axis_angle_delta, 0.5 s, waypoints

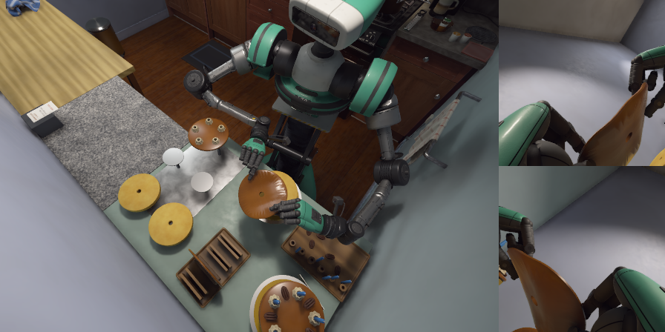R 491 -17 226, 90 14 -40, 37 24 90, 0, tips 16 37 124, 17 53 126, 6 45 63, -10 42 56, -22 41 51. L 556 105 231, 35 -83 -44, 4 48 -88, 0, tips 16 -38 124, 17 -54 125, 7 -45 63, -10 -43 56, -22 -42 51. Base. Camera 790 142 887, -44 -24 -87, -50 87 1

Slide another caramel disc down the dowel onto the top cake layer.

right position: -7.4 3.0 0.2; rotation: -0.85 -0.52 0.08 18.7; gripper: 0.0; thumb: 0.0 1.1 -0.4; index: 0.2 -1.1 -0.4; middle: 0.0 0.0 0.0; ring: 0.0 0.0 0.0; little: 0.1 0.0 0.0
left position: -7.1 2.4 -0.1; rotation: -0.10 -0.78 -0.61 18.0; thumb: 0.0 -1.1 -0.4; index: 0.2 1.0 -0.4; middle: 0.0 0.0 0.0; ring: 0.0 0.1 0.0; little: 0.1 0.1 0.1
base: 0.0 0.0 0.0
